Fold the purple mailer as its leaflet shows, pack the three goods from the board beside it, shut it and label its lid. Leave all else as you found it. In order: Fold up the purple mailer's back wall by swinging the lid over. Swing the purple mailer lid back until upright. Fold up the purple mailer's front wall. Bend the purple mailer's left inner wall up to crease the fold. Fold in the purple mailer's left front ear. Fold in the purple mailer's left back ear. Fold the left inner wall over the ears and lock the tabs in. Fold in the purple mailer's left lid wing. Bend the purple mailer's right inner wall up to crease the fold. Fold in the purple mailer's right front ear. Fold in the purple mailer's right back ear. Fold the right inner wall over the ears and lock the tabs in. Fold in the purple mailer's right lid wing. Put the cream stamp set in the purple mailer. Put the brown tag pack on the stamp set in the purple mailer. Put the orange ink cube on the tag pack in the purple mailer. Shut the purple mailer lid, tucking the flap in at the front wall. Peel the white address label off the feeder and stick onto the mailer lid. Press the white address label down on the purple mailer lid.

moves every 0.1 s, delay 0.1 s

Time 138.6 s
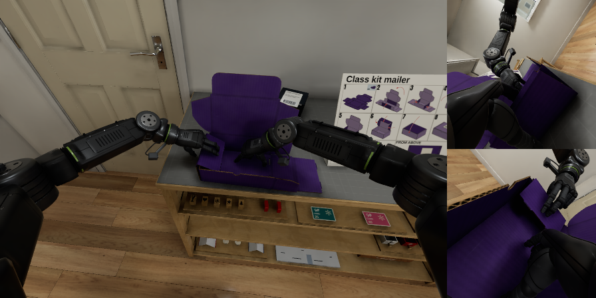C546 R529629358505599514402502520060t512491602i512591603m505536562r492533556l482532550e595570295 L490619360541588522409538520074t512504605i520417605m505417605r492468555l482467550e411577299 E506546

Ri504499500
Ri504499500
Lr501503503
Ri503499500
Li501507501
Lr500502503
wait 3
Lr500502502
Li500507502
Lr500502502
Lr500502502
hold
hold
Li500508501
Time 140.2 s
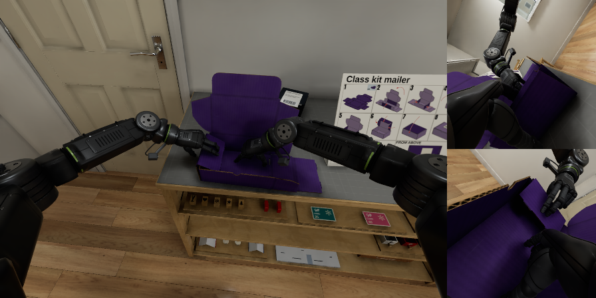C546 R529629358505599514402502520060t512491602i513591603m505536562r492533556l482532550e595570295 L490619360542588522410538520075t512504605i520417606m505417605r492467555l482467550e410577299 E506546

hold
Ri503499500
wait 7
Li500508501
Ri503500500
hold
hold
hold
hold
hold
hold
L500520500
L501520500
L502520500
Lr500503503
L502520500i500508502
L503520500
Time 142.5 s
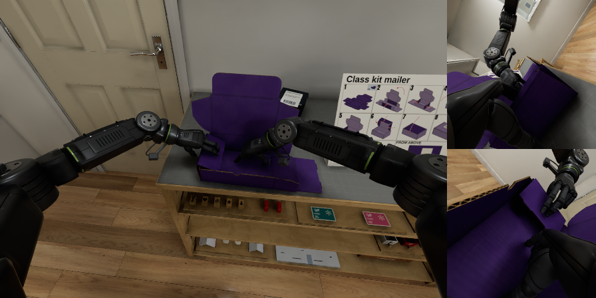C546 R529629358505599514402502520060t512491602i513591603m505536562r492533556l482532550e596570295 L490619360542588522409538520074t512504605i520418605m505417605r492467554l482467550e411577299 E506546

hold
Li500505501
L501519500r501502505
Li499503500
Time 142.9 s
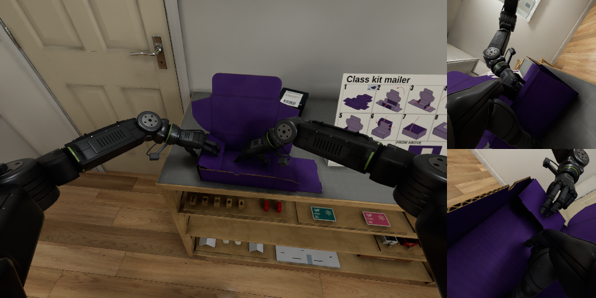C546 R529629358505599514402502520060t512491602i513591603m505536562r492533556l482532550e596570295 L491619360541588522409538520073t512504605i520420606m505417605r492467553l482467550e411577299 E506546

Ri502499500
Li499502500
Lr500502506
Ri503500500 Li500502500
